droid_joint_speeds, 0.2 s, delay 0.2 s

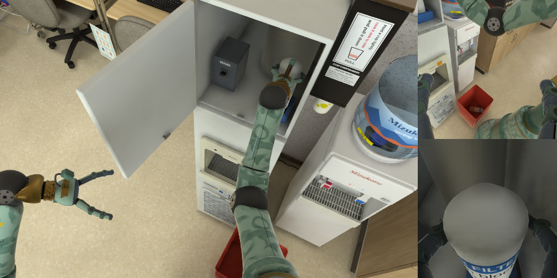R joints 49 10 27 75 -29 -53 101, 546 -461 1382, 66 -66 -34, -71 -71 0, 55, tips 0 -34 96, 0 32 97. L joints 42 37 -21 113 -65 86 -125, 325 59 1421, -19 -90 -40, -98 16 11, 83, tips 0 50 96, 0 -49 97. Torso joints 719. Camera 61 -53 2021, 47 -17 -87, -31 -95 2

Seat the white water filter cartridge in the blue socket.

[-0.05, -0.01, 0.02, -0.02, -0.01, 0.06, 0.03, 0.52, 0.000, 0.000, 0.000, 0.000, 0.000, 0.000, 0.00, 0.00, 0.00, 0.00, 0.00, 0.00, 0.00, 0.00, 0.000, 0.000, 0.000, 0.000, 0.000, 0.000, 0.000]
